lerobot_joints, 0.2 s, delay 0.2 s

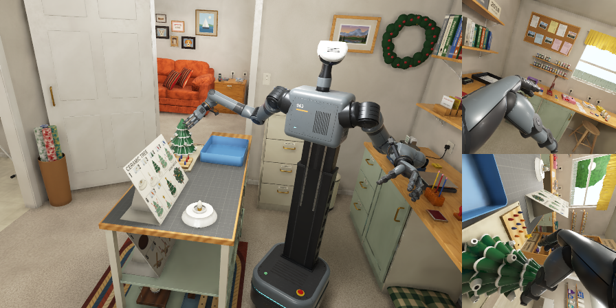R joints -36 37 79 79 90 -77 -119, 86 -819 208, 34 -64 -69, 88 47 -1, 96, tips 17 -11 123, 29 104 124, 6 105 125, -18 104 122. L joints -52 17 44 140 -112 29 -136, 368 420 339, 83 -33 -46, -47 -86 -22, 96, tips 17 13 122, 29 -106 123, 6 -107 125, -18 -107 121. Torso joints 798. Base. Camera 1453 450 836, -75 -51 -41, -58 81 5
{"right_j1.pos": -35.7, "right_j2.pos": 36.8, "right_j3.pos": 79.3, "right_j4.pos": 79.5, "right_j5.pos": 90.1, "right_j6.pos": -76.7, "right_j7.pos": -118.6, "right_grip.pos": 100, "right_thumb_x.pos": 17.4, "right_thumb_y.pos": -11.0, "right_thumb_z.pos": 122.5, "right_index_x.pos": 28.9, "right_index_y.pos": 104.3, "right_index_z.pos": 124.1, "right_middle_x.pos": 5.6, "right_middle_y.pos": 105.4, "right_middle_z.pos": 124.7, "right_ring_x.pos": -17.7, "right_ring_y.pos": 103.7, "right_ring_z.pos": 121.5, "left_j1.pos": -52.0, "left_j2.pos": 17.1, "left_j3.pos": 44.4, "left_j4.pos": 140.2, "left_j5.pos": -112.2, "left_j6.pos": 28.7, "left_j7.pos": -136.4, "left_grip.pos": 100, "left_thumb_x.pos": 16.8, "left_thumb_y.pos": 12.6, "left_thumb_z.pos": 122.0, "left_index_x.pos": 29.1, "left_index_y.pos": -106.0, "left_index_z.pos": 123.5, "left_middle_x.pos": 5.6, "left_middle_y.pos": -106.9, "left_middle_z.pos": 124.6, "left_ring_x.pos": -18.0, "left_ring_y.pos": -107.0, "left_ring_z.pos": 121.0, "t1.pos": 798.4, "forward.pos": 0.0, "left.pos": 0.0, "turn_left.pos": 0.0}

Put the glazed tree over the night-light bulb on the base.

{"right_j1.pos": -29.7, "right_j2.pos": 44.8, "right_j3.pos": 75.8, "right_j4.pos": 62.7, "right_j5.pos": 89.2, "right_j6.pos": -74.5, "right_j7.pos": -126.3, "right_grip.pos": 91, "right_thumb_x.pos": 17.0, "right_thumb_y.pos": -8.2, "right_thumb_z.pos": 122.9, "right_index_x.pos": 28.3, "right_index_y.pos": 102.1, "right_index_z.pos": 124.7, "right_middle_x.pos": 5.6, "right_middle_y.pos": 102.3, "right_middle_z.pos": 124.3, "right_ring_x.pos": -18.0, "right_ring_y.pos": 101.9, "right_ring_z.pos": 121.5, "left_j1.pos": -52.1, "left_j2.pos": 17.1, "left_j3.pos": 44.4, "left_j4.pos": 140.1, "left_j5.pos": -112.0, "left_j6.pos": 28.6, "left_j7.pos": -136.5, "left_grip.pos": 100, "left_thumb_x.pos": 16.8, "left_thumb_y.pos": 12.6, "left_thumb_z.pos": 122.0, "left_index_x.pos": 29.1, "left_index_y.pos": -105.9, "left_index_z.pos": 123.5, "left_middle_x.pos": 5.6, "left_middle_y.pos": -106.9, "left_middle_z.pos": 124.6, "left_ring_x.pos": -18.0, "left_ring_y.pos": -107.0, "left_ring_z.pos": 121.0, "t1.pos": 798.3, "forward.pos": 0.0, "left.pos": -0.1, "turn_left.pos": 0.0}
